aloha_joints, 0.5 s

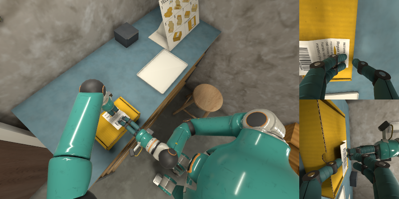R joints 55 1 -51 119 -45 -97 48, 494 51 954, 97 -1 -23, 23 0 97, 22, tips 0 -23 145, 12 16 147, -12 16 146. L joints 131 42 -106 73 120 -66 -132, 600 37 937, 8 -15 -99, 100 -4 8, 12, tips 0 15 146, 12 -13 146, -12 -14 147. Torso joints 408. Base. Camera 355 146 1552, 19 -39 -90, -78 -62 11
[2.291, 0.739, -1.843, 1.281, 2.102, -1.158, -2.309, 0.09, 0.000, 0.015, 0.146, 0.012, -0.013, 0.146, -0.012, -0.014, 0.147, 0.965, 0.024, -0.884, 2.085, -0.779, -1.688, 0.835, 0.17, 0.000, -0.023, 0.145, 0.012, 0.016, 0.147, -0.012, 0.016, 0.146, 0.408, 0.000, 0.000, 0.000]

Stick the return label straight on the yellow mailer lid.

[2.287, 0.740, -1.843, 1.281, 2.100, -1.153, -2.311, 0.11, 0.000, 0.015, 0.146, 0.012, -0.018, 0.148, -0.012, -0.014, 0.147, 0.935, 0.008, -0.937, 2.130, -0.832, -1.732, 0.820, 0.18, 0.000, -0.023, 0.146, 0.012, 0.015, 0.147, -0.012, 0.016, 0.146, 0.408, 0.000, 0.000, 0.000]
